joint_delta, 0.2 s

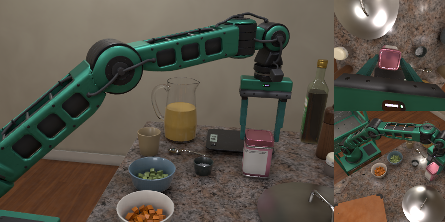R joints -33 46 -1 43 11 91 111, 910 330 117, 0 0 -100, -100 0 0, 81. Camera 786 -543 491, -15 93 -34, 99 16 1

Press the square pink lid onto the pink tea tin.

R500500500500500500500490
